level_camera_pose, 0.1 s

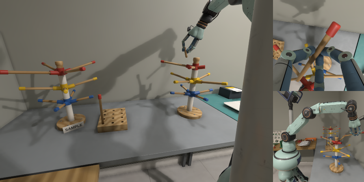R 336 16 873, -36 89 29, 90 41 -14, 10, tips 0 -16 147, 9 7 147, -9 8 148. Base. Camera 401, -1 33 95, 100 2 0
R584504468464589529590541486010t500500500i500500500m500500500 B500500500

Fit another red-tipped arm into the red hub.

R599509469478594527589530466000t500508496i500496499m500496499
